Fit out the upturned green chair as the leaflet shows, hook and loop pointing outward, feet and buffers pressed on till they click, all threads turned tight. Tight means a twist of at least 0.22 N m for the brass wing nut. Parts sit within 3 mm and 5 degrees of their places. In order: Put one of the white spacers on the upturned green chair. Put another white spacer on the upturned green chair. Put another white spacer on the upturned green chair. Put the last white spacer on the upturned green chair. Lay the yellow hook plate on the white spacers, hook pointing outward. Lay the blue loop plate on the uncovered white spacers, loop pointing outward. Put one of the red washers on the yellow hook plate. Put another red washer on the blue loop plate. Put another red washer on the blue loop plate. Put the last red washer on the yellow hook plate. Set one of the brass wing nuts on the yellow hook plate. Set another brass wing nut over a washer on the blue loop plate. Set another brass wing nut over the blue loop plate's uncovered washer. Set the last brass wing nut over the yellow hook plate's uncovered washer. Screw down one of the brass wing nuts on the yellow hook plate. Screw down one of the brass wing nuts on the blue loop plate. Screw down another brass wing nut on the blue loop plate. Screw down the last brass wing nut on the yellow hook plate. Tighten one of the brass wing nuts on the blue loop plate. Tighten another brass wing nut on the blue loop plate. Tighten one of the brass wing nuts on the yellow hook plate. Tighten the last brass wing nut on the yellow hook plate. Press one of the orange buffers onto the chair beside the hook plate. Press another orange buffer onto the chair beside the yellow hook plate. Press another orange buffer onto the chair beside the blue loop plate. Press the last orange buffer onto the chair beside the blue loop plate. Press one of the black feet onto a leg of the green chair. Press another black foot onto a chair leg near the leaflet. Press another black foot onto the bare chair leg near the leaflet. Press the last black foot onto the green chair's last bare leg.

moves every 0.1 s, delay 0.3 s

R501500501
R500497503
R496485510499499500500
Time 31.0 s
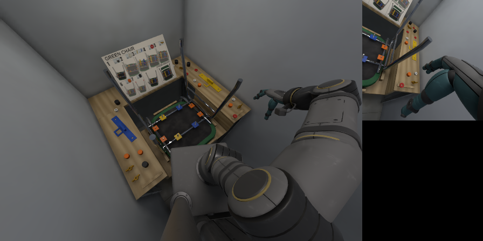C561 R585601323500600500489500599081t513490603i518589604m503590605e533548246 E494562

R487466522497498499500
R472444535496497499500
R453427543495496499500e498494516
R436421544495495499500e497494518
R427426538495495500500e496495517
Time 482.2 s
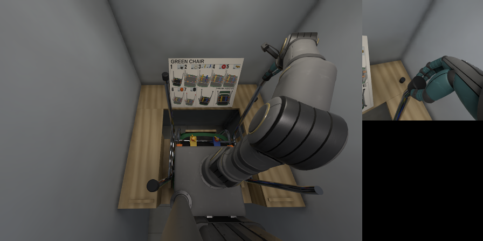C562 R600594355492598517587499549024t513521604i521557606m505557605e542541264 E500562

Rt500503500i500498500m500499500
Rt500499500i500501500m500501500
Rt500499500i500501500m500501500
Rt500498500i500502500m500502500
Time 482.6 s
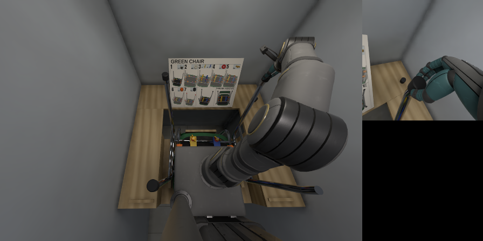C562 R600596355492598519587498549024t513521604i521557605m505557605e542541263 E500562

Rt500498500i500502500m500502500
Rt500497500i500503500m500503500
hold
Ri499503500
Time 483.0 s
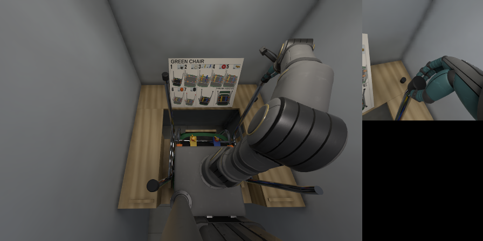C562 R600597354492598519587498549028t513519604i521559606m505559605e542541263 E500562

Ri499501500m500501500
R501499499
R501494500
R501489501
R501486501
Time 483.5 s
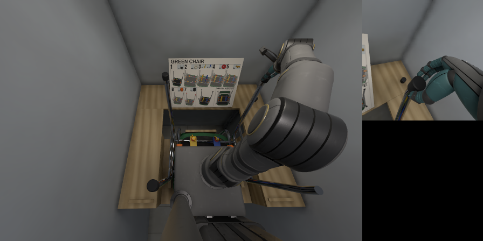C562 R600597354492598519587498549034t513516604i520563606m505562605e542541263 E500562

R501486501t500503500i500496500m500497500
R501490501499500500500t500505500i500494500m500495500
R501494500497500499500t500505500i500494500
R501498500494500498500t500504500i500494500m500495500
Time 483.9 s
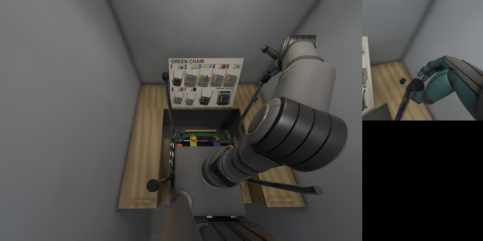C562 R600594355492598519587498549034t513516604i520563606m505562605e542541263 E500562

R501500500491500497500t500504500i500494500m500495500
R501500500489500496500t500504500i500494500m500495500
R500500500488500496500t500504500i500493500m500495500
R500500500488500496500t500504500m500495500
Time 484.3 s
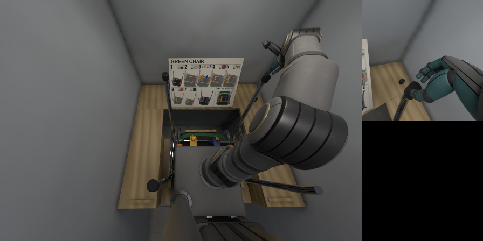C562 R600592355492598516587499549023t513521604i520556606m505557605e543541264 E500562

R500500500489500496500t500504500m500495500
R500503499492500497500t500504500m500496500
R500505499495500498500t500505500
R500507498t500501499i500499499
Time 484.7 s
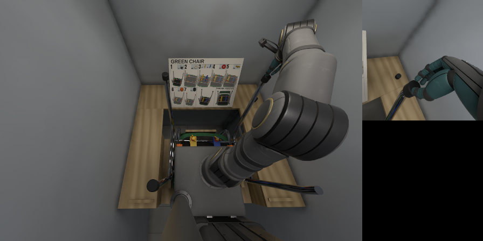C562 R600592355497600504587501549012t513525604i520549606m505551605e545542267 E500562

R500507499t500506498i499496498m500497498
R500509498t501512496i499493497m500494497
R499512498t501515495i498492497m500492497
R498515497
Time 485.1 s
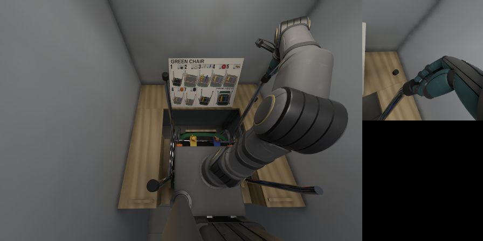C562 R600593355499600497587502549006t513529604i520548606m505547605e547542269 E500562

R497518496m499497498
hold
Rt499493503i501501501m500505502
R497517496i501501501
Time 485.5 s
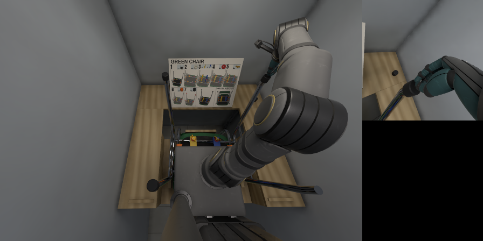C562 R600593356501600498587501549000t514538601i520546604m506542603e546542269 E500562

Ri501502502
hold
Rt499494502m500503501
Rt499494502i500500501m500502501
